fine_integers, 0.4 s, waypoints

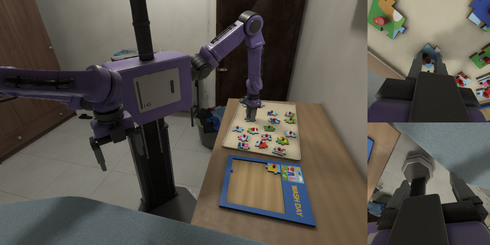R 382 -248 295, 0 0 -100, 0 -100 0, 94. L 134 575 28, 0 0 -100, 98 -18 0, 30. Base. Camera 858 -318 649, -75 43 -50, 53 84 -7
38152,-24801,29507,-31414,17,-8,9400,13355,57528,2751,24154,20051,-51,2970,0,0,0

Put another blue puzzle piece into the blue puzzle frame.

38154,-24731,29481,-31416,10,-4,9400,13338,57504,2756,24144,20063,-45,0,-37,1,4
